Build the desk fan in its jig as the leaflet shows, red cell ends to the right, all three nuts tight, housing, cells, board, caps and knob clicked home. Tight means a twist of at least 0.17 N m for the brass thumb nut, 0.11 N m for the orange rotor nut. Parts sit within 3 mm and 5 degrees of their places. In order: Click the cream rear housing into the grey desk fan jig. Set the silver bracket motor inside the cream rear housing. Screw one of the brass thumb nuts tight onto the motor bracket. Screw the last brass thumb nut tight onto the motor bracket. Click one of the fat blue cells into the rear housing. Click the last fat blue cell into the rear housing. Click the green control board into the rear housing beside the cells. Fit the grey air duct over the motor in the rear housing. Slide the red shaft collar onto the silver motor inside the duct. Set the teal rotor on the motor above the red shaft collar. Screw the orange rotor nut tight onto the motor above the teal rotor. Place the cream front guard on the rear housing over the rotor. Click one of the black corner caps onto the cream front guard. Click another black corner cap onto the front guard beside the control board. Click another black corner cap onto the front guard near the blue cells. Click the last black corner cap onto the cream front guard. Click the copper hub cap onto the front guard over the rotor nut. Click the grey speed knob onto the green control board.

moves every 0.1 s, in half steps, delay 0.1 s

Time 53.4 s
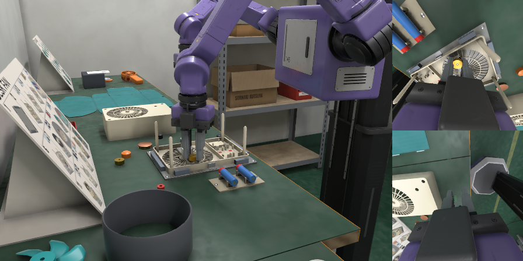C519 R494565545500600500591500542022e530486616 L498585445500600499415500552022e549464444

L502500500500642498500
L502500500500642498500
L502500500500644500500e507518424
L502500500500644500500
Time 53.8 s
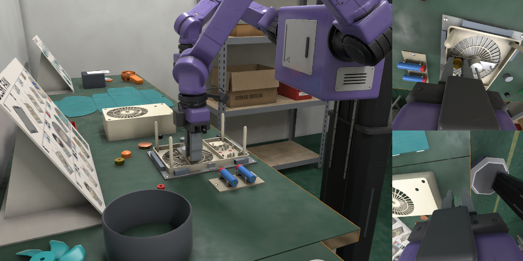C519 R494565545500600500591500542022e530486616 L498585445500600499484501599022e550466433

L502500500502644498500
L502500500502642498500
L502500500500642498500
L502498500500642500500
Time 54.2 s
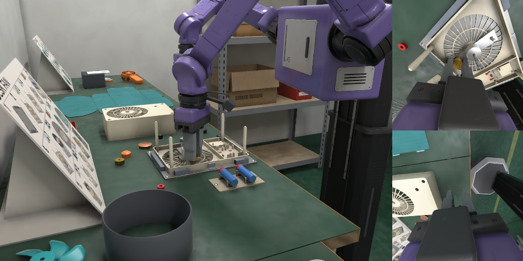C519 R494565545500600500591500542022e530486616 L498585445500600500565500576022e552471420

L500498500500642500500e512544431
L500498500502642500500
L500498500502644498500
L500498500502644500500
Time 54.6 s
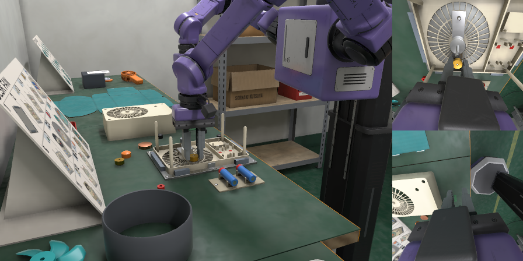C519 R494565544500600500591500542022e530487616 L498585445500600500600500501022e553478409

L500498500500644500500
L500498500500642500500e509544459
L500498500500642500500
L500498500500642500500
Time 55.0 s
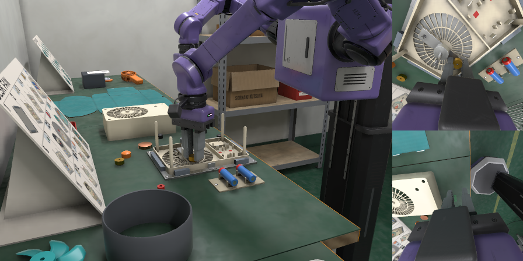C519 R494565544500600500591500542022e530487616 L498585445500600500566500425022e555486402

L500498500500644500500
L500498500502644500500e509542471
L500498500502620500500
L500498500502576500500
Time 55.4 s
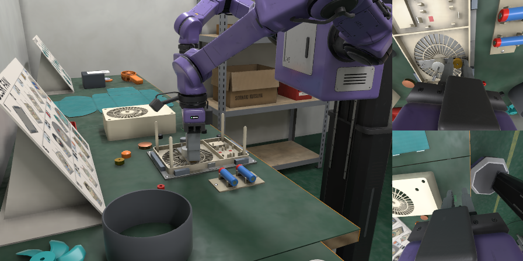C519 R494565545500600500591500542022e530486616 L498585445500600500488500401024e556492398

L502500498500534500504
L502500498
hold
hold
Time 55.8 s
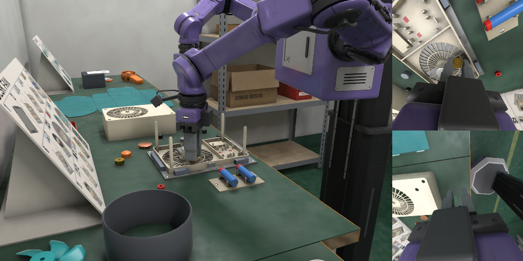C519 R494565545500600500591500542022e530486616 L498585445500600500466500406024e556493397

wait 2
L502500498500528500500
L502500498500554500500
L500500500500576500500
L500500500500576500500e502522490
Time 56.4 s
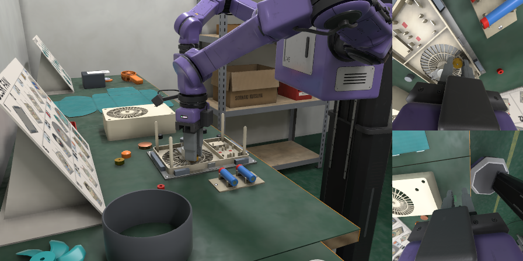C519 R494565545500600500591500542022e530486616 L498585445500600500449500414024e557495396

L500500500500554500500
L500500500500528500504
hold
hold
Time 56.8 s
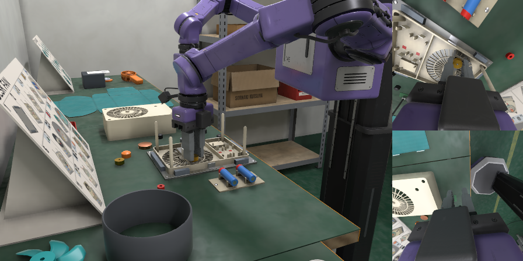C519 R494565544500600500591500542022e530486616 L498585445500600500426500432023e557497395

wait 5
L500502500
hold
hold
L500502500500502500510
L500502500500502500508
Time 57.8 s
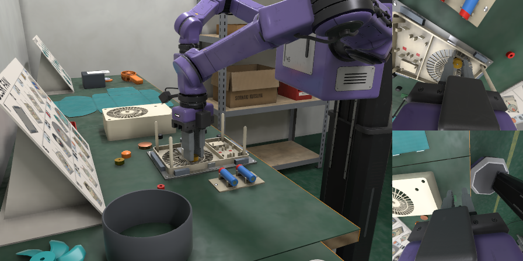C519 R494565545500600500591500542022e530486616 L498585445500600500426500433023e557497395

hold
hold
L500488500
L500470500
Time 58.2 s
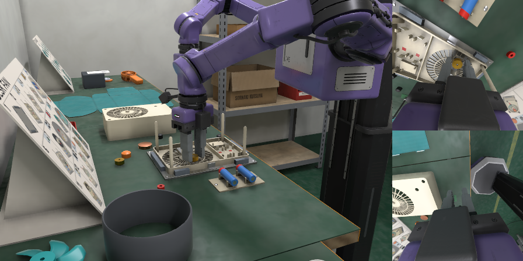C519 R494565545500600500591500542022e530486616 L498586445500600500425500433031e557497395

L498442500500498500500
L496416501500492500500
L485408503500478500500
L468422505500460500500
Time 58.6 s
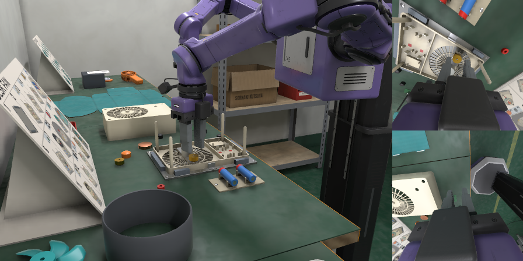C519 R494565544500600500591500542022e530486616 L497575444500600500427500431031e560491395

L454446506500442500503
L441462505500428500500e471476538
L443474506500430500500
L454484504500442500500
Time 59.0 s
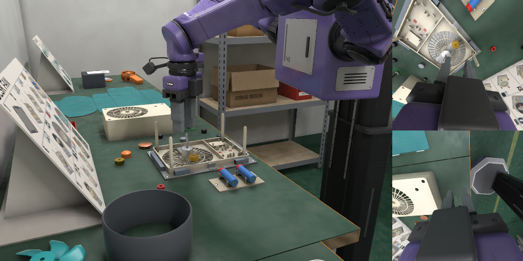C519 R494565545500600500591500542022e530486616 L491566445500600500450500414034e557487400

L464494504500454500500
L467502503500456500500
L460512505500448500500
L450524505500436500500
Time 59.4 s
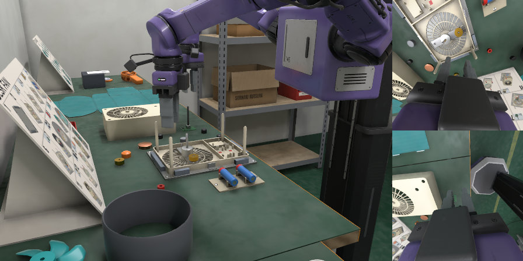C519 R494565544500600500591500542022e530486616 L483564446500600500484500401034e551485407

L439530507500424500503
L435532506500418502500
L435534506500418502500
L435534506500418502500e455530553
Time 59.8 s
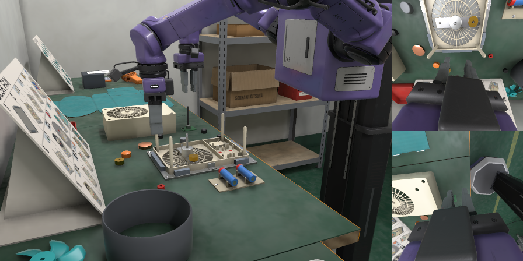C519 R494565545500600500591500542022e530486616 L474569447501600500523500403037e545486414

L435534506500418502500
L435534508500416500500
L435534508500418502500
L435532506500418502500
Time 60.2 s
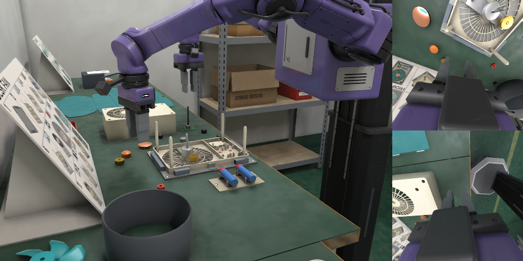C519 R494565544500600500591500542022e530486616 L461575448501600500571500430037e536493427

L443528506500428502500
L456522504500442500500
L470516504500462500500
hold
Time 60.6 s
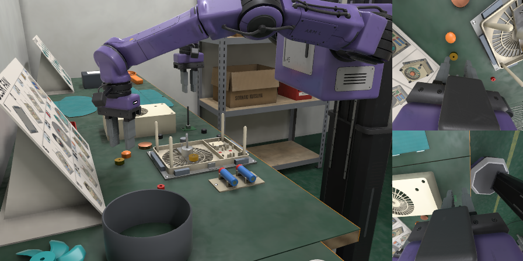C519 R494565545500600500591500542022e530486616 L452580449500600500593500464037e531503436

hold
hold
hold
L498516500
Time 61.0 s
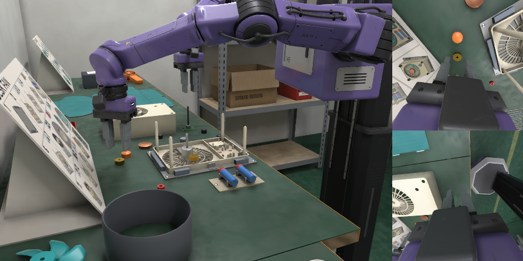C519 R494565545500600500591500542022e530486616 L451581449500600500595500469037e530504437

L498532500498500502500
L500544500
L500542498
L500534500
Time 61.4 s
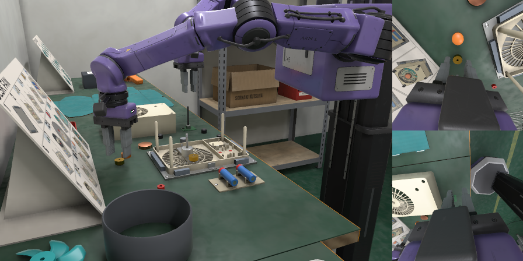C519 R494565545500600500591500542022e530486616 L450586449500600499595500469037e530506437

L500526500
L500514500
hold
hold
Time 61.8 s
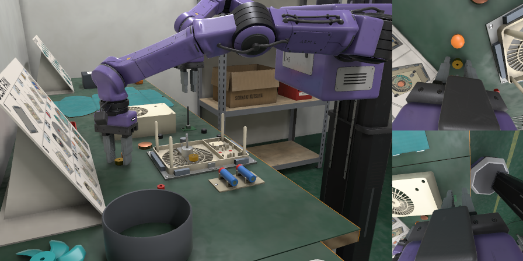C519 R494565545500600500591500542022e530486616 L450590449500600499595500469037e530509438

L500500500500500500463
hold
hold
hold
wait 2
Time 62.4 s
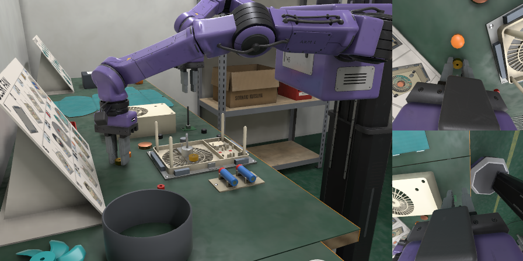C519 R494565544500600500591500542022e530486616 L450590449500600499595500469024e530509438

L504480501500496500500
L509458504500488500500
L524432510500468500500
L544420516500446500500
L557416521500428500500e534392475
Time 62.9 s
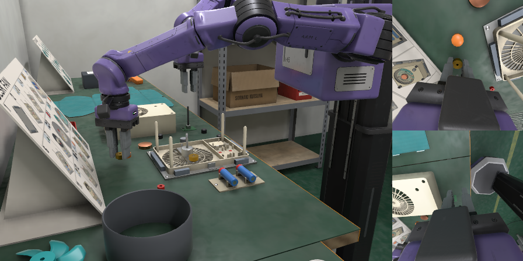C519 R494565544500600500591500542022e530486616 L452585450499600499597500476024e531503436

L565418523500418498500
L566422525502414498500
L566428525502414498500
L566444525500414498500
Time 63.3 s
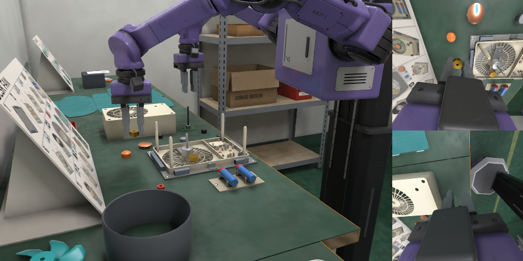C519 R494565545500600500591500542022e530486616 L462571454499600499598501521024e537484433

L564462525500416498500
L554480523500426498500
L543490518500440498500
L536500514500450498500
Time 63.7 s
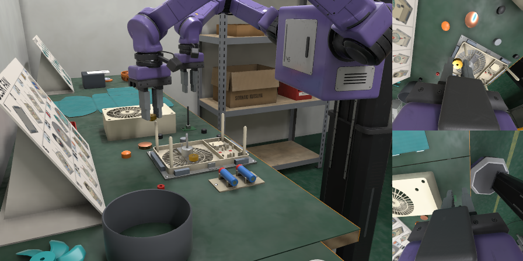C519 R494565545500600500591500542022e530486616 L474563458500600500573501568024e546469437

L534506514500454500500
L544524516500444500500
L553544520500432500500
L561560522500424498500
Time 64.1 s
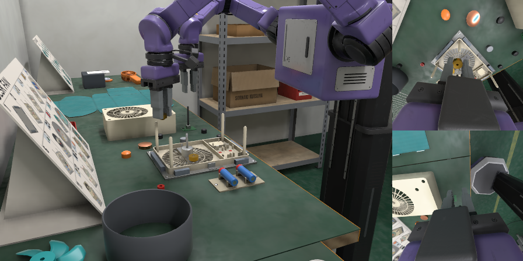C519 R494565544500600500591500542022e530486616 L479564461500600500553500585024e548466441

L556566523500426500500
L543566518500444500500
L526558510500464500500
L514538503
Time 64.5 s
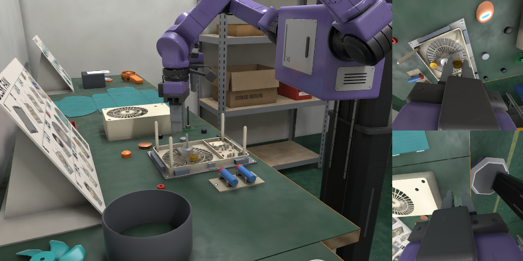C519 R494565545500600500591500542022e530486616 L488575464500600499512501599024e549464449

hold
hold
hold
hold
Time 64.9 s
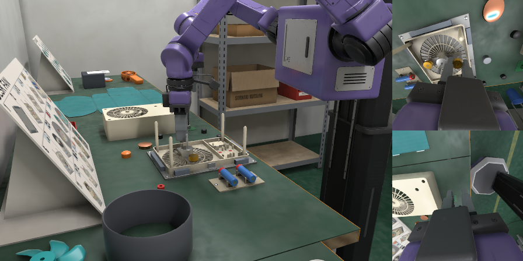C519 R494565544500600500591500542022e530486616 L490580465500600500505500600024e548465450

L500502502
L500508502
L500512502
L500512502
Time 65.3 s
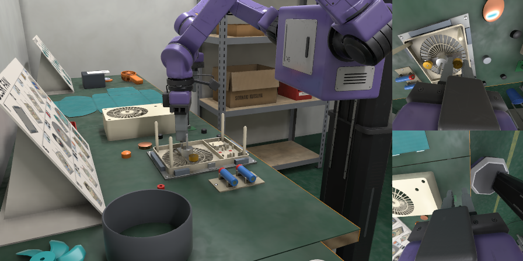C519 R494565545500600500591500542022e530486616 L490580465500600500505500600024e547466451

L500512500
L500512500
L500512500
L500510500
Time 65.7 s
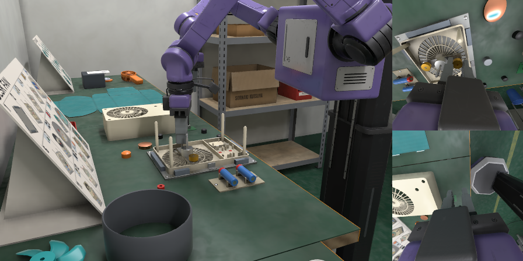C519 R494565545500600500591500542022e530486616 L490583465500600500506500600024e546467451

L500510500
L500510500
L500510500
L500508500
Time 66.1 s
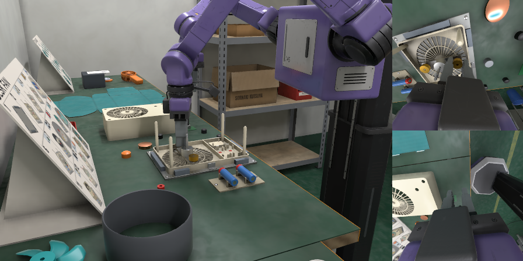C519 R494565545500600500591500542022e530486616 L490585465500600500505500600024e545468451

hold
hold
L500502502500544500500
L500502502502590500500
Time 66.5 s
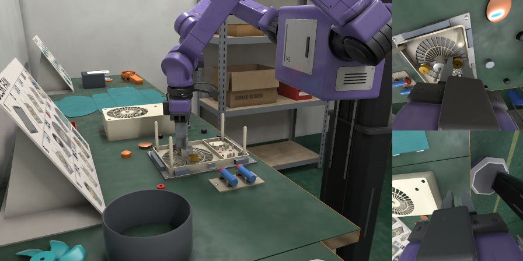C519 R494565544500600500591500542022e530486616 L490585465500600500506500600024e545469451

L502502502502626500500e494514435
L502502502502634500500
L502502502502636500500
L502502502502638500500
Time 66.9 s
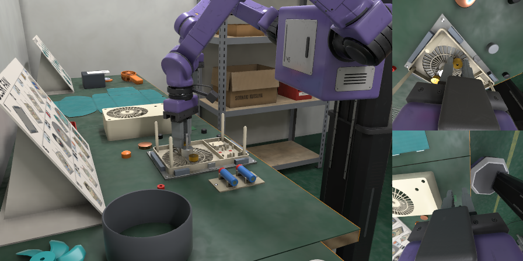C519 R494565544500600500591500542022e530487616 L490585465500600499569500572024e544471440

L502502502502638500500
L502502502502638500500
L502502502502638498500
L502502502500638498500e496542436
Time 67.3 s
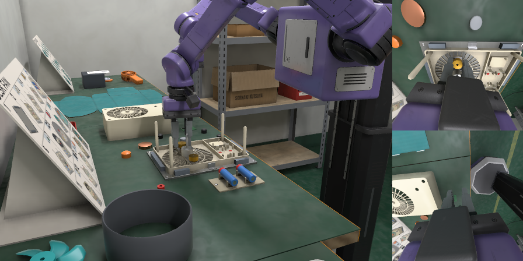C519 R494565544500600500591500542022e530487616 L490585465500600499600500499024e543476430

L502502502500638498500
L502502502500638498500
L502502502500638498500
L502502502500638498500
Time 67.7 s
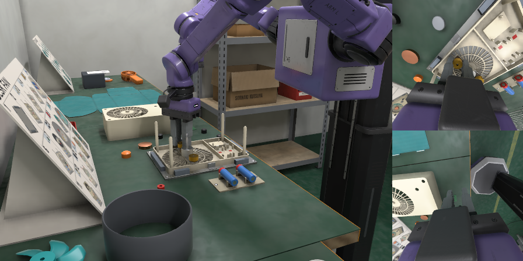C519 R494565544500600500591500542022e530486616 L490585465500600500567500426024e543483421

L502502502500636498500e500548457
L502502502500630498500
L502502500500592498500
hold
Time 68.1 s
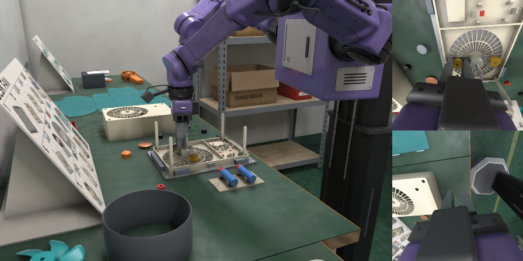C519 R494565544500600500591500542022e530486616 L490585465500600500495500400024e543490414

L502502500500516500500
hold
hold
L500500500
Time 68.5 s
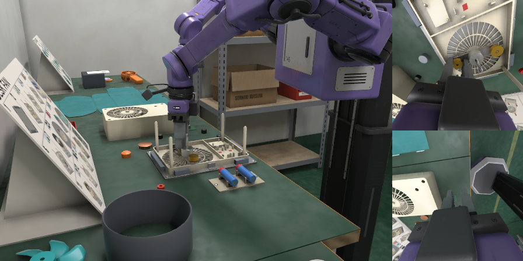C519 R494565545500600500591500542022e530486616 L490585465500600500482500402024e543490414

hold
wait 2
L500500500500500500510
L500500500500500500507
L500500498500496500500
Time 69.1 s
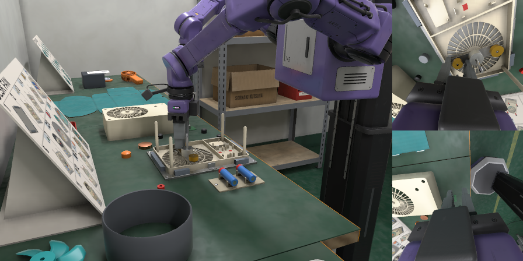C519 R494565545500600500591500542022e530486616 L490585465500600500482500402031e543490414

L502500498500460500500
L502500500500414500500
L504502501500376498500
L502500500500358500500e499458539
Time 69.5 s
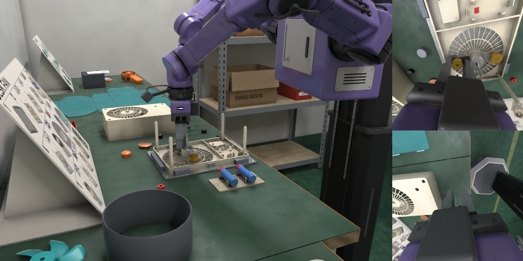C519 R494565544500600500591500542022e530486616 L490586465500600500522500402031e543486417

L500500500500354500500
L500500500500354500500
L500500500500354500500
L500498500500354500500e502462554
